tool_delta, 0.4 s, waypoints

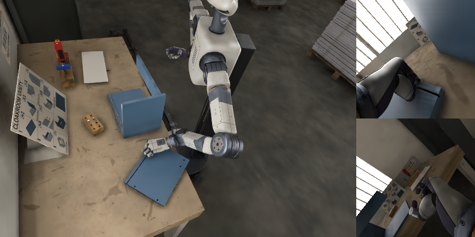R 92 888 1298, -52 1 -85, -85 0 52, 10, tips 17 29 107, 18 65 108, 7 43 74, -10 40 66, -22 39 59. L -7 1024 597, -48 87 -14, 83 50 24, 0, tips 21 -44 80, 18 -44 123, 6 -44 75, -10 -40 66, -23 -39 60. Base. Camera 1888, 13 76 63, 99 -16 0

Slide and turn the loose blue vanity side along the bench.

R500500500500500500501t500500500i500500500m500500500r500500500l500500500 L494540477500496494500t500500500i500497501m500500500r500500500l500500500 B500500500
